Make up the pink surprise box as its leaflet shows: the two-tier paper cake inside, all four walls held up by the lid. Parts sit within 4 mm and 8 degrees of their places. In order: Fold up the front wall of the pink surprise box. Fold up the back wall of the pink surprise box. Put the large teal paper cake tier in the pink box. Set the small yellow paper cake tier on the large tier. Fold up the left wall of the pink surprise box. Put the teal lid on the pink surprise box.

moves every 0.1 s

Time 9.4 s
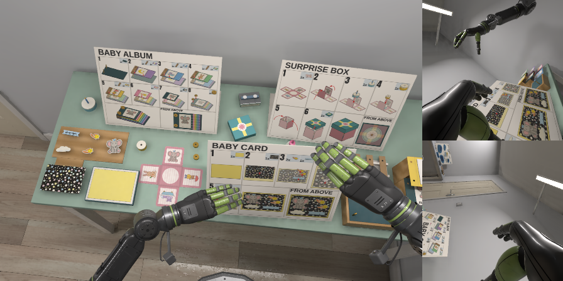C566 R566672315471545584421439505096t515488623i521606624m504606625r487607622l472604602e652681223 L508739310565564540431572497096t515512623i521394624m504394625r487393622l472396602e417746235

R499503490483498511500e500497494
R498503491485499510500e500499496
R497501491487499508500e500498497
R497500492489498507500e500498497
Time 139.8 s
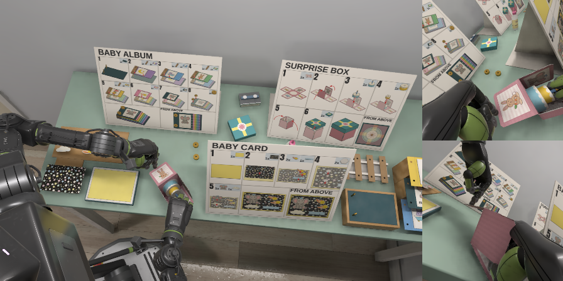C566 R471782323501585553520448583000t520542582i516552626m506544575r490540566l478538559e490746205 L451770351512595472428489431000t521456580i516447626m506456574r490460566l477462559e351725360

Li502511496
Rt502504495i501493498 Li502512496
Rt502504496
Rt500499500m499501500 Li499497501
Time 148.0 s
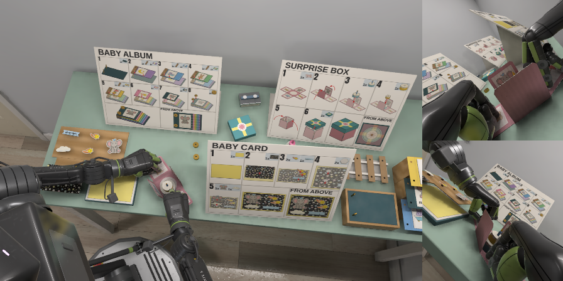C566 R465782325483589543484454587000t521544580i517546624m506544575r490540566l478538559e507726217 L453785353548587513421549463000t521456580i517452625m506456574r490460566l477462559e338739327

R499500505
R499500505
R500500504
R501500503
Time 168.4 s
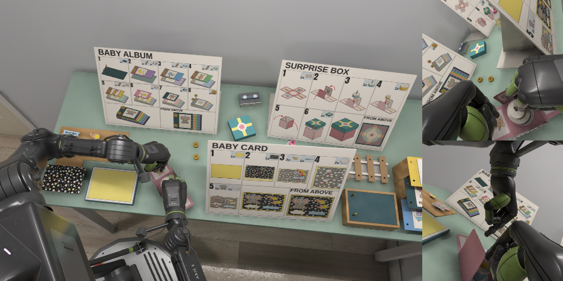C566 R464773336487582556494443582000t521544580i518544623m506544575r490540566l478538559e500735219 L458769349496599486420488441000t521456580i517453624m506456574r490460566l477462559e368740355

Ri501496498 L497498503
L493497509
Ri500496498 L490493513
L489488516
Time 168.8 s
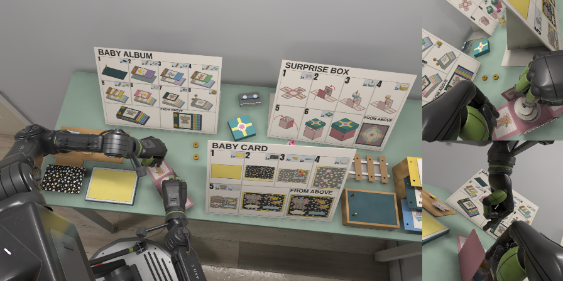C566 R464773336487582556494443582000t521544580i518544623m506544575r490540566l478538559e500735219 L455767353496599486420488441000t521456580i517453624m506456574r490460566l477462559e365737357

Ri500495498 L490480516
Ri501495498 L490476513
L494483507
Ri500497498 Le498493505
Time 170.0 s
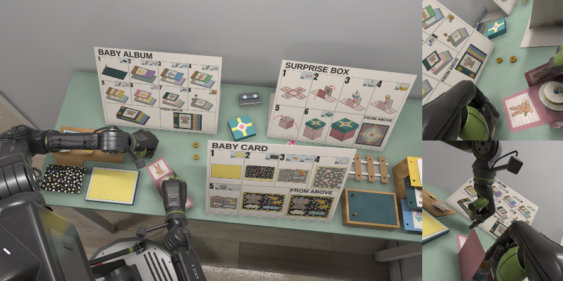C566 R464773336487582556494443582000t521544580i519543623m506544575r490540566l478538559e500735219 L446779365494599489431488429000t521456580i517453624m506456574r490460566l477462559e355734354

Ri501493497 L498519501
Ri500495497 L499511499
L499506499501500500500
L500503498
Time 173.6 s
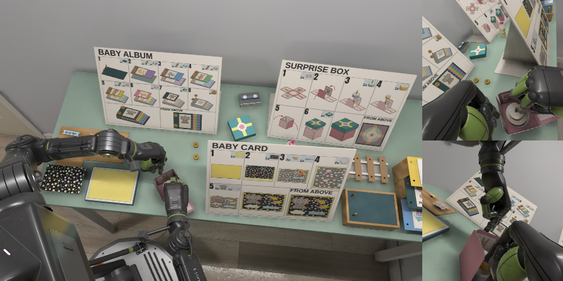C566 R466773333487582556494443582000t521544580i518541622m506544575r490540566l478538559e501734217 L458767346513593466421489439000t521456580i518454624m506456574r490460566l477462559e358741349

L503499495499500499500i499498501
Ri499501500 L502499496
Ri499500500
hold
hold
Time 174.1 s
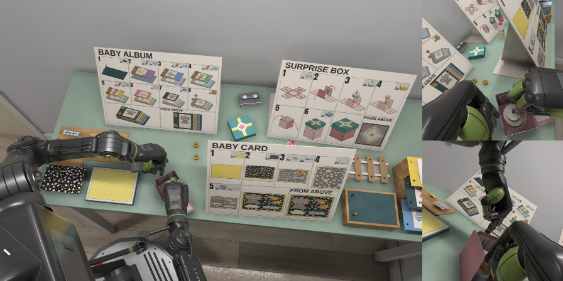C566 R466773334487582556494443582000t521544580i518541621m506544575r490540566l478538559e501734217 L459767345514593466421489439000t521456580i517453624m506456574r490460566l477462559e359742348

Ri500499499
hold
Ri500498499 L499501500
L499503500
L500503499
Ri500497499 L500502498
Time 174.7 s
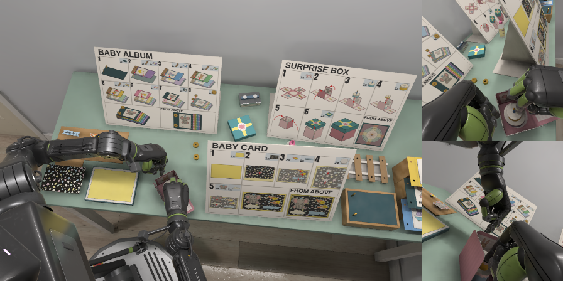C566 R466773334487582556494443582000t521544580i518541621m506544575r490540566l478538559e501734217 L459768345514593466421489439000t521456580i517453624m506456574r490460566l477462559e358742348

hold
hold
Ri500497498 L500499499
hold
hold
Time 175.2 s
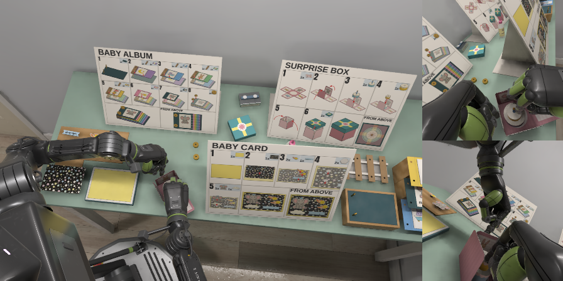C566 R466773334487582556494443582000t521544580i519541621m506544575r490540566l478538559e501734217 L459769345514593466421489439000t521456580i517453624m506456574r490460566l477462559e358742348

Ri500497499
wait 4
Ri500498499
hold
Ri500499499
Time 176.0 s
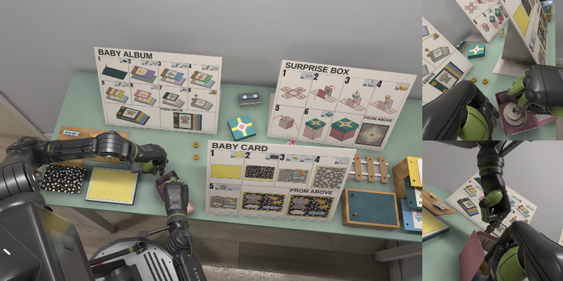C566 R466773334487582556494443582000t521544580i519540621m506544575r490540566l478538559e501734217 L459769345514593466421489439000t521456580i517453624m506456574r490460566l477462559e358742348

L499499500
Ri499500500 L496501506
L492503512
Ri500499500 L490505516
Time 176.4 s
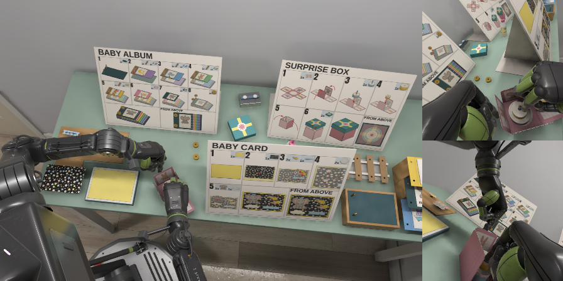C566 R466773334487582556494443582000t521544580i518541622m506544575r490540566l478538559e501734217 L456770349514593466421489439000t521456580i517453624m506456574r490460566l477462559e356740348

L489508517
Ri500500499 L490511517
L491514515
Ri499501500 L492516513
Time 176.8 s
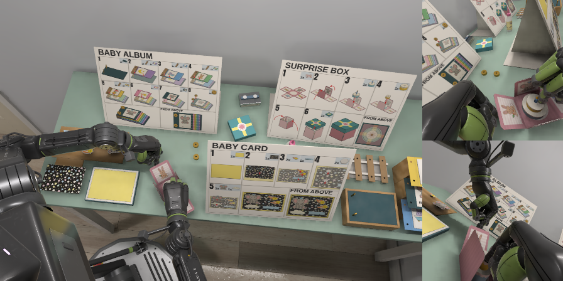C566 R466773334487582556494443582000t521544580i518542621m506544575r490540566l478538559e501734217 L452775356514593466421489439000t521456580i517453624m506456574r490460566l477462559e351736349

L493516511
L496509506
Ri500499499
Ri500498499
hold
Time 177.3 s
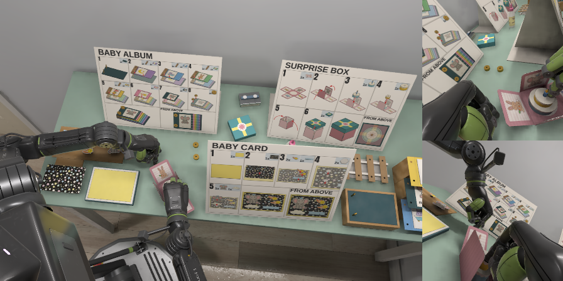C566 R466773334487582556494443582000t521544580i518542621m506544575r490540566l478538559e501734217 L451779359514593466421489439000t521456580i517453624m506456574r490460566l477462559e349736348

R500501499 L499497499
R501497498i500497499 L498489502
R501492497500501500500i500496499e506494500 L497479504501500500500
R500481493500505500500i499500500 L501473501504497501500
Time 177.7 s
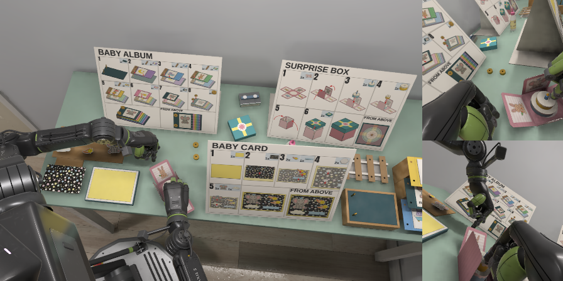C566 R466771333488582555496444583000t521544580i519540622m506544575r490540566l478538559e502733217 L450773360514593467422490439000t521456580i517453624m506456574r490460566l477462559e348734349

R498473488499509500500i499506503 L506474495508494503500
R490473485494509501500i500502501 L509480488509493502500
R481481484487508501500i500502501 L509489484509493502500
R476492484483507501500i500502501 L509494483508494502500
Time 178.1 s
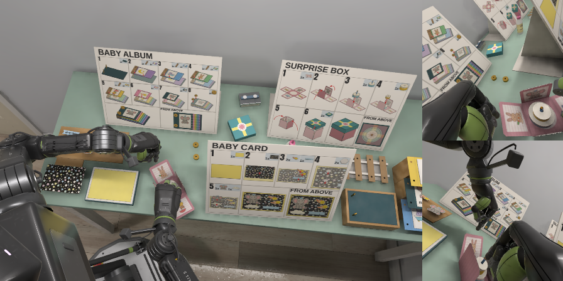C566 R461762326494589545507455589000t521544580i518545624m506544575r490540566l478538559e505730217 L454766356513597481429496430000t521456580i517453624m506456574r490460566l477462559e354738350

R477504484483506501500i499502501 L510496482507494502500
R485516489490503500500i499502501e496501511 L515502473504496501500
R495521495496501500500i499502501 L520508465
R504514500 L514507474
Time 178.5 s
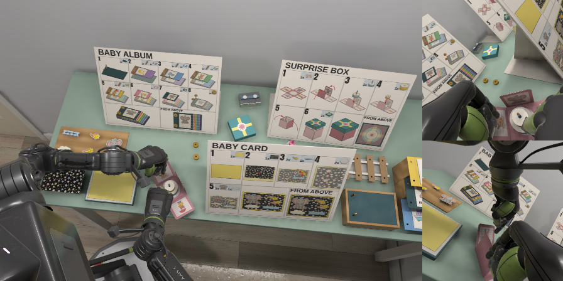C566 R456769322495594533512467594000t521544580i517547624m506544575r490540566l478538559e504730222 L461769345513598487432499426000t521456580i517453624m506456574r490460566l477462559e365747345

R509502504
R508497505501500500500
R504498503 L499499500
R500499497
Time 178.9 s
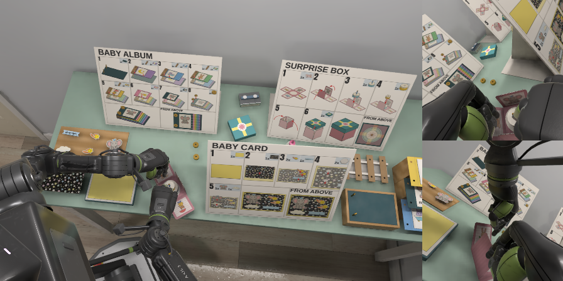C566 R459769324495594534512467594000t521544580i517548625m506544575r490540566l478538559e504730222 L461769344513598487432499427000t521456580i517453624m506456574r490460566l477462559e367748344

R498498491
R500499484502502503500
R505499478504504506500
R507499475506504508500
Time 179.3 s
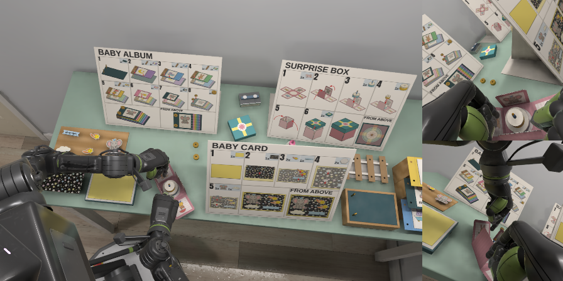C566 R460769317490592538517464592000t521544580i517548625m506544575r490540566l478538559e504732214 L461769344513598487432499427000t521456580i517453624m506456574r490460566l477462559e367748344

R508499475506505508500
R513503475507506509500e493506458
R519507474508507510500
R522509473508507511500
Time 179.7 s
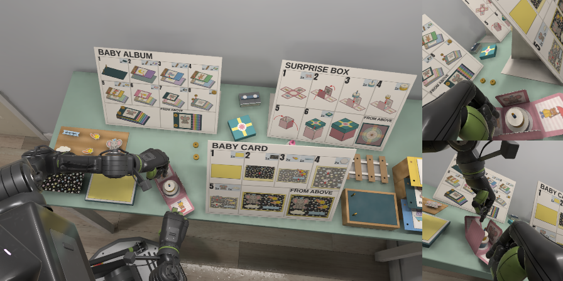C566 R466771307482585549532458585000t521544580i517548625m506544575r490540566l478538559e500735195 L461769344513598487432499427000t521456580i517453624m506456574r490460566l477462559e367748344

R523510475508507511500
R529517487508507512500
R532523499508507512500
R522517502505505507500
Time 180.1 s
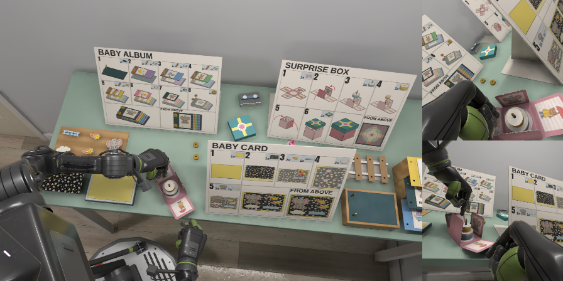C566 R479778303473575560547456576000t521544580i517548625m506544575r490540566l478538559e492738181 L461769344513598487432499427000t521456580i517453624m506456574r490460566l477462559e367748344

R507506501502502502500
hold
hold
hold
R500499499
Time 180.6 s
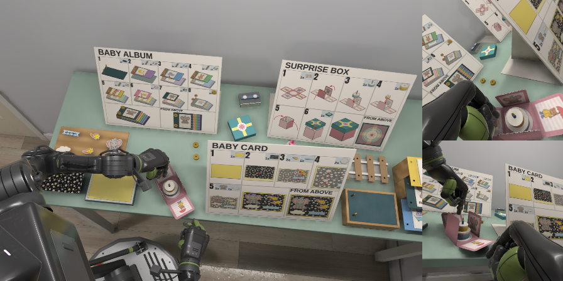C566 R479779303474574561548455575000t521544580i517548625m506544575r490540566l478538559e490740181 L461769344513598487432499427000t521456580i517453624m506456574r490460566l477462559e367748344

L499500499
hold
L499499500
hold
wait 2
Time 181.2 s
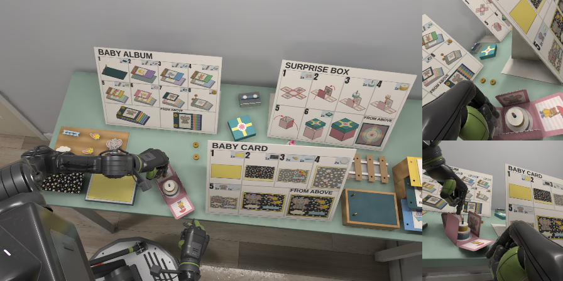C566 R479779303474574561548455575000t521544580i517548625m506544575r490540566l478538559e490740181 L461769344513598487432499427000t521456580i517453624m506456574r490460566l477462559e366748344

L499504499495497502500
L499508500489494505500
L500509501487493506500
L500510500488493505500
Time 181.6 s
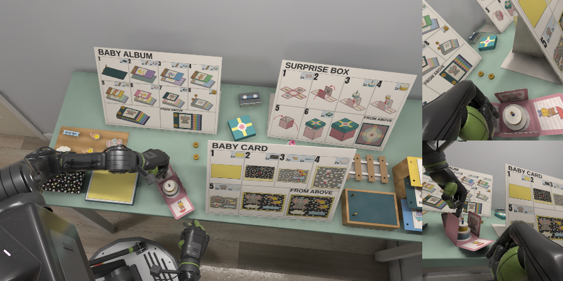C566 R479779303474575561548455575000t521544580i517548625m506544575r490540566l478538559e490740181 L460772344508596475438485423000t521456580i517453624m506456574r490460566l477462559e369750343

L500510499493495503500
L500510499
L500508498
L501505497
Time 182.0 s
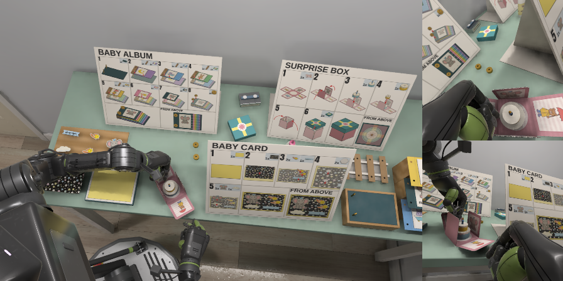C566 R479779303474575561548455575000t521544580i517548625m506544575r490540566l478538559e490740181 L461776343507595469442479421000t521456580i517453624m506456574r490460566l477462559e370751341

L502503496
L502501497
L502499497
L501498497
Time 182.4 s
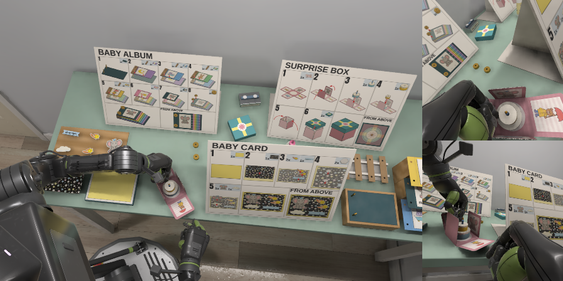C566 R479779303474575561548455575000t521544580i517548625m506544575r490540566l478538559e490740181 L462778342507595469442479421000t521456580i517453624m506456574r490460566l477462559e371752340

L501499498
L500499499
hold
hold
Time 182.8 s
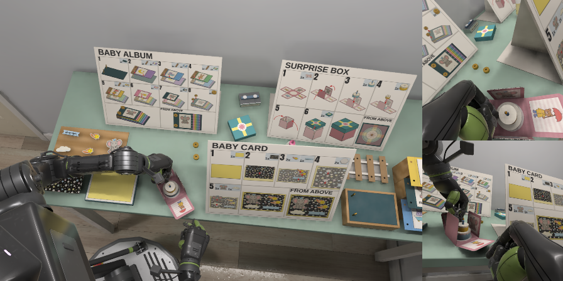C566 R479779303474575561548455575000t521544580i517548625m506544575r490540566l478538559e490740181 L462777342507595469442479421000t521456580i517453624m506456574r490460566l477462559e371752340

R498501501 L500499499
R497504503
R497505504 L499497500
R497504504 L498494502501501500500
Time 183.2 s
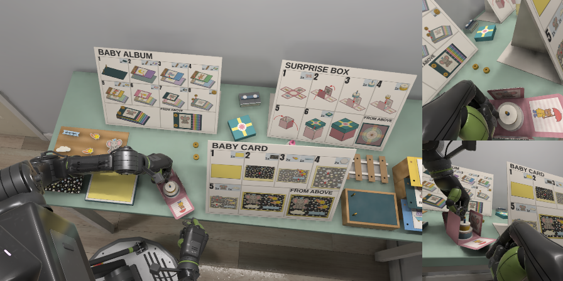C566 R478780304474574561548455575000t521544580i517548625m506544575r490540566l478538559e489741182 L462777342507595469442479421000t521456580i517453624m506456574r490460566l477462559e371752340

R497504504 L499489501504504502500
R497504503 L500486498508508503500
R498502501 L503488492510510503500
L505493488510509503500
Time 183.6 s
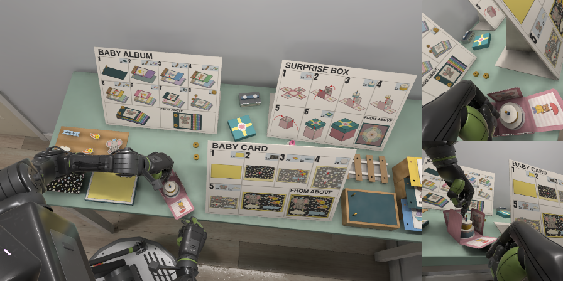C566 R478782306474575561548455575000t521544580i517548625m506544575r490540566l478538559e487743183 L462772341500598480434485427000t521456580i517453624m506456574r490460566l477462559e375751344

L504499490506506502500
L502504495
L500505498e499499502
L499504500e499498502
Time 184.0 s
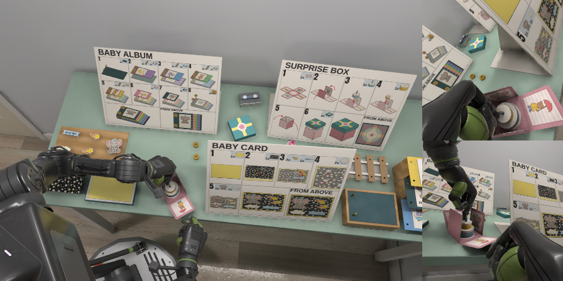C566 R478782306474574561548455575000t521544580i517548625m506544575r490540566l478538559e487743183 L463774339498599484431487429000t521456580i517454624m506456574r490460566l477462559e377751344

L499502500
hold
hold
R498500504
R496499507 Li499497501
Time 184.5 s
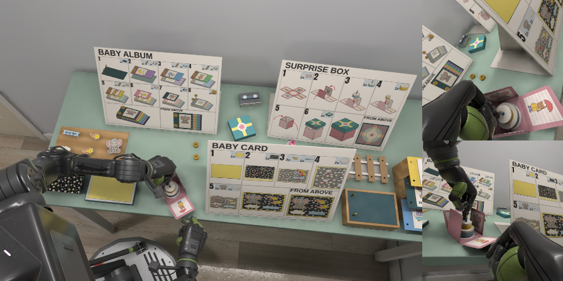C566 R477782306474574561548455575000t521544580i517548625m506544575r490540566l478538559e487743184 L463774339499599484431487429000t521456580i518455624m506456574r490460566l477462559e377751345

R496495507 Li499496501
R497491506
R496488507 Li499495502
R494486508i500499500 Li499495502
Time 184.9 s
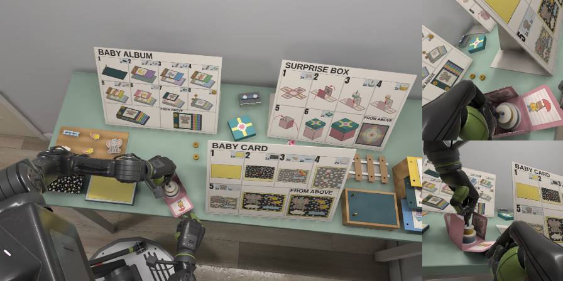C566 R476779310474575561548455575000t521544580i517548625m506544575r490540566l478538559e489743187 L463774339499599484431487429000t521456580i518455624m506456574r490460566l477462559e377751345

R492488511e507498512
R491491515 Li499494502
R491495516i500501500
R491498515
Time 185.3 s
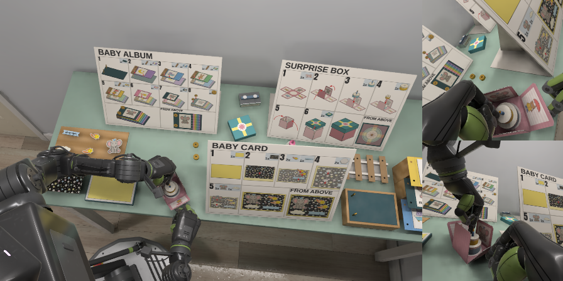C566 R472775316474574561548455575000t521544580i517546624m506544575r490540566l478538559e491744193 L463774339499599484431487429000t521456580i517454624m506456574r490460566l477462559e377751345

R492499512 Li499494502
R494500508i500502501
R496499506i500502501 Li499493502
R497499504
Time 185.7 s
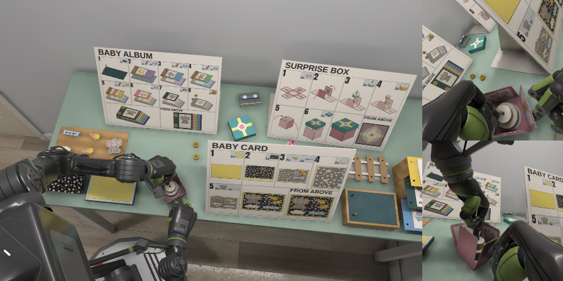C566 R470775320474575561548455575000t521544580i518546624m506544575r490540566l478538559e489745198 L463774339499599484431487429000t521456580i517453624m506456574r490460566l477462559e377751345

hold
Li499493502
R500500500
Li498492502
hold
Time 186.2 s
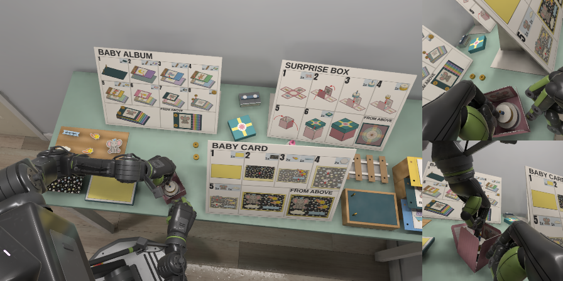C566 R469775321474575561548455575000t521544580i518547624m506544575r490540566l478538559e489746199 L463774339499599484431487429000t521456580i517453624m506456574r490460566l477462559e377751345

hold
hold
Li498491502
hold
hold
Li498490503
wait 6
R500499499
R503499495
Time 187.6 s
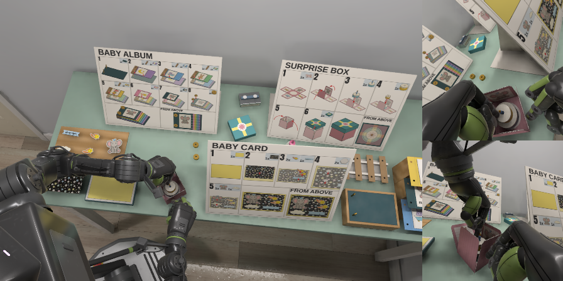C566 R469775320474575561548455575000t521544580i518547624m506544575r490540566l478538559e489746198 L463774339499599484431487429000t521456580i517452625m506456574r490460566l477462559e377751345

R505499490
R508499485
R511500481
R513503478
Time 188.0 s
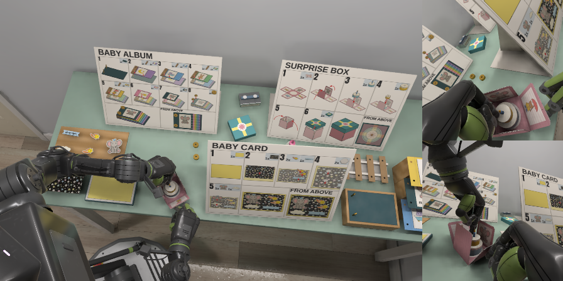C566 R473775314474575561548455575000t521544580i518547624m506544575r490540566l478538559e490744192 L463774339499599484431487429000t521456580i517452625m506456574r490460566l477462559e377751345

R513505477
R512501479
R510495483
R506494491
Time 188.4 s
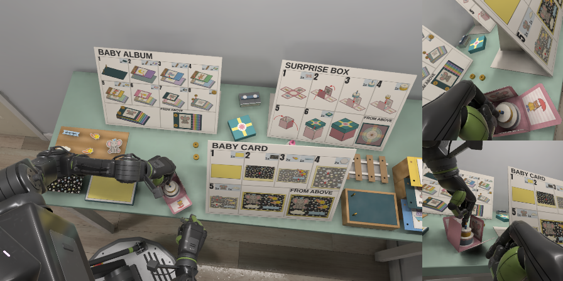C566 R478776305474575561548455575000t521544580i518547624m506544575r490540566l478538559e491740183 L463773339499599484431487429000t521456580i517452625m506456574r490460566l477462559e377751345

hold
Li499492502
hold
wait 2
L499499501
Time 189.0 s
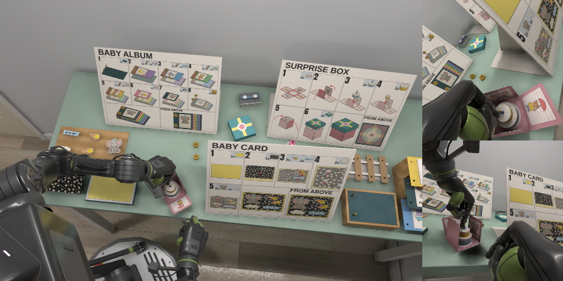C566 R478775305474574561548455575000t521544580i518547624m506544575r490540566l478538559e491739182 L463774339499599484431487429000t521456580i517452625m506456574r490460566l477462559e377751345

L499493502i498492502
L498482503
L497472503i500502500
L498467502i501505499
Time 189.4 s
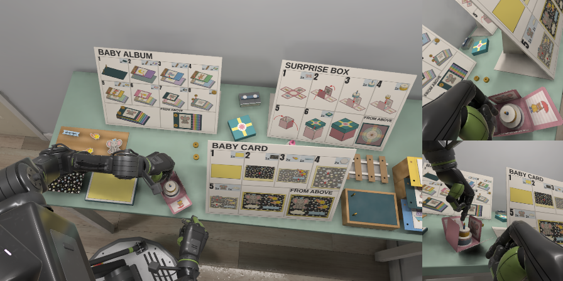C566 R479775305474575561548455575000t521544580i518547624m506544575r490540566l478538559e491739182 L463767340498599484431487428000t521456580i516447626m506456574r490460566l477462559e379750347

L499467503501501501500
L502468515502503500500
L505471530502506500500i500501500
L507481543502507500500
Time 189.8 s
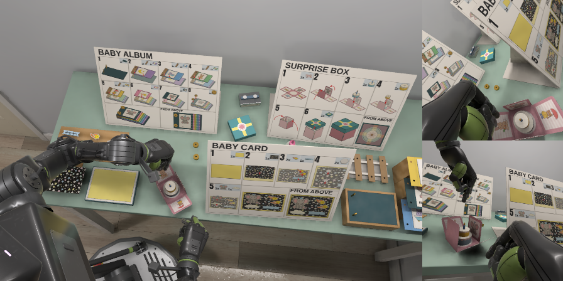C566 R479775305474574561548455575000t521544580i518547624m506544575r490540566l478538559e491739182 L464753347497599486428488431000t521456580i517453624m506456574r490460566l477462559e386746353

L509490549502507499500
L510496550502507498500
L513498549503507498500
L521499546503507499500
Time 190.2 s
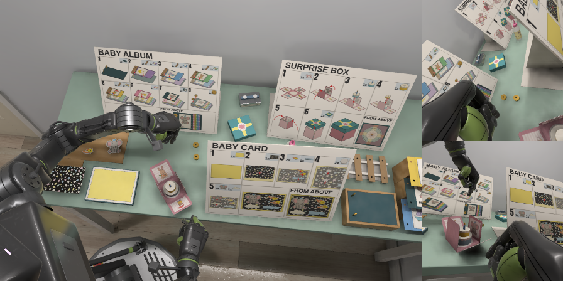C566 R478775305474575561548455575000t521544580i518547624m506544575r490540566l478538559e491739182 L468750369497599489421491439000t521456580i517452625m506456574r490460566l477462559e384739361

L529500541503507499500
L537501534503507499500
L544501526503507498500
L549501517503507498500
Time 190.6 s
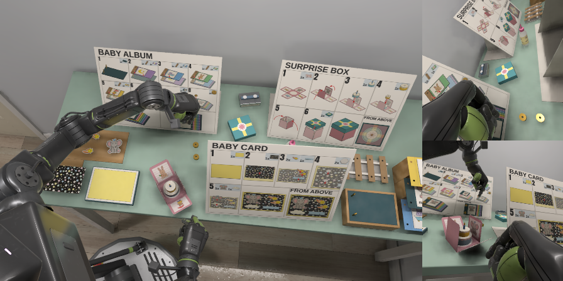C566 R479775305474575561548455575000t521544580i518547624m506544575r490540566l478538559e491739182 L484751386497600492415493448000t521456580i517452625m506456574r490460566l477462559e397734365

L552501511504508498500
L553502506504508498500
L553503503503507498500
L554505502503507498500
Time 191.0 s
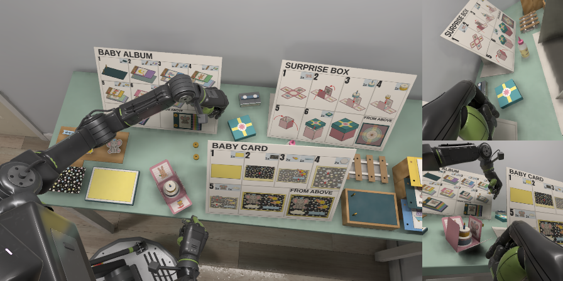C566 R479775305474575561548455575000t521544580i518547624m506544575r490540566l478538559e491739182 L507752391498600495409496458000t521456580i517452625m506456574r490460566l477462559e417729363

L552508502504507499500
L546516501504507499500
L539523501503506498500
L523525500503504498500
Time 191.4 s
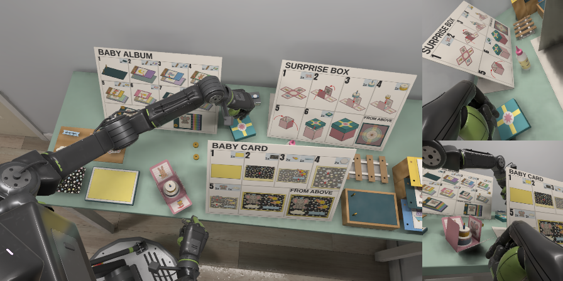C566 R479775305474575561548455575000t521544580i518547624m506544575r490540566l478538559e491739182 L527759393499600499406498467000t521456580i517452625m506456574r490460566l477462559e435721357

L509522498
L501514498
hold
hold
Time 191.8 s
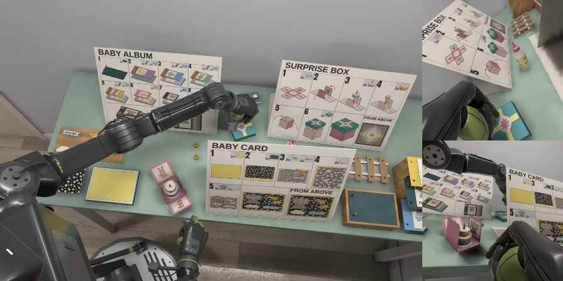C566 R478775305474575561548455575000t521544580i518547624m506544575r490540566l478538559e491739182 L529766393500600501405500469000t521456580i517452625m506456574r490460566l477462559e437722355

hold
L499499499500501500500
L499499499
Lt500500502i500497501
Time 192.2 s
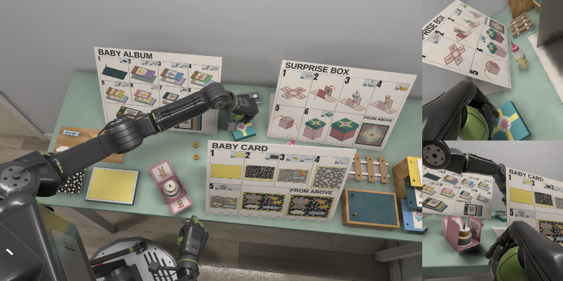C566 R479775305474575561548455575000t521544580i518547624m506544575r490540566l478538559e491739182 L529766393500600501405500470000t521456580i517452625m506456574r490460566l477462559e437722355

Lt499502518i499483504m499499511r500501505l501500501
Lt497519538i500466504m498491531r499500525l501503514
Lt495542541i502456501m498462547r497473550l499489539
Lt495552526i504460497m498441539r497446550l495457547
